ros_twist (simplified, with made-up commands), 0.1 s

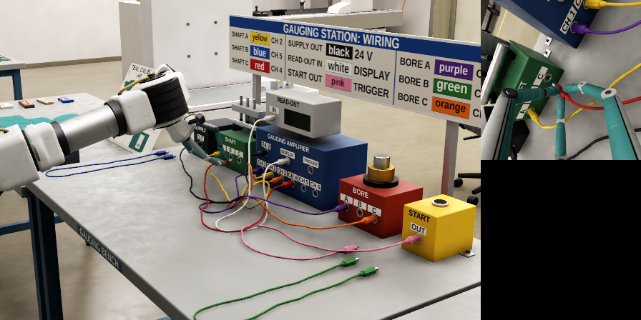R 747 200 902, 73 9 -67, -67 -8 -74, 8, tips 0 -8 197, 10 4 199, -10 6 198. Base. Camera 61 -1521 1447, 38 88 -28, 92 -40 -1

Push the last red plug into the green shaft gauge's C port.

twist: {linear: {x: 0.023, y: 0.004, z: -0.004}, angular: {x: 0.00, y: -0.08, z: -0.04}}
gripper: {position: 0.016}
thumb: {thumb_x: 0.000, thumb_y: 0.000, thumb_z: 0.000}
index: {index_x: 0.000, index_y: 0.000, index_z: 0.000}
middle: {middle_x: 0.000, middle_y: 0.000, middle_z: 0.000}
cmd_vel: {linear: {x: 0.000, y: 0.000}, angular: {z: 0.00}}
